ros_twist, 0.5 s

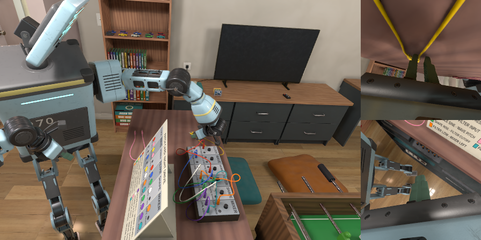R 288 9 185, -16 50 -85, 95 30 0, 0. L 237 649 16, -70 -9 -71, 13 -99 -1, 15. Base. Camera 1005 -8 781, -68 48 -55, 54 84 7

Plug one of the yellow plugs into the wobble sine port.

right_twist: {linear: {x: 0.000, y: 0.000, z: 0.000}, angular: {x: 0.00, y: 0.00, z: 0.00}}
right_gripper: {position: 0.000}
left_twist: {linear: {x: -0.001, y: 0.000, z: 0.000}, angular: {x: -0.01, y: 0.00, z: 0.00}}
left_gripper: {position: 0.015}
cmd_vel: {linear: {x: 0.000, y: 0.000}, angular: {z: 0.000}}
